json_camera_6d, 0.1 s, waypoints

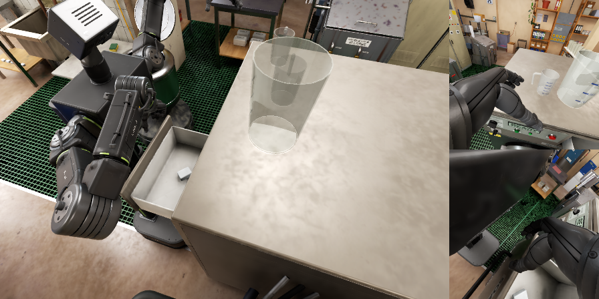R -240 -89 753, -15 70 69, 20 -67 72, 58, tips 13 4 105, 20 74 106, 6 75 106, -8 34 55, -18 33 50. L -2 -434 697, 15 98 14, -98 16 -9, 81, tips 13 10 103, 18 -89 104, 3 -89 105, -11 -90 102, -24 -88 86. Camera 1927, -1 -56 -83
{"right": {"position": [-0.240, -0.089, 0.753], "rotation": [-0.968, -0.248, 0.036, 0.197, -0.667, 0.719], "gripper": 0.058, "thumb": [0.013, 0.004, 0.105], "index": [0.020, 0.074, 0.106], "middle": [0.006, 0.075, 0.106], "ring": [-0.008, 0.034, 0.055], "little": [-0.018, 0.033, 0.050]}, "left": {"position": [-0.002, -0.434, 0.697], "rotation": [0.113, 0.120, -0.986, -0.982, 0.162, -0.093], "gripper": 0.081, "thumb": [0.013, 0.010, 0.103], "index": [0.018, -0.089, 0.104], "middle": [0.003, -0.089, 0.105], "ring": [-0.011, -0.090, 0.102], "little": [-0.024, -0.088, 0.086]}}

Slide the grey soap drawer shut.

{"right": {"position": [-0.246, -0.078, 0.769], "rotation": [-0.985, -0.171, 0.026, 0.127, -0.613, 0.780], "gripper": 0.058, "thumb": [0.013, 0.004, 0.105], "index": [0.020, 0.075, 0.106], "middle": [0.005, 0.075, 0.106], "ring": [-0.008, 0.034, 0.055], "little": [-0.018, 0.032, 0.049]}, "left": {"position": [-0.002, -0.433, 0.696], "rotation": [0.112, 0.119, -0.987, -0.982, 0.162, -0.092], "gripper": 0.081, "thumb": [0.013, 0.010, 0.103], "index": [0.018, -0.089, 0.104], "middle": [0.003, -0.089, 0.105], "ring": [-0.011, -0.090, 0.102], "little": [-0.024, -0.088, 0.086]}}
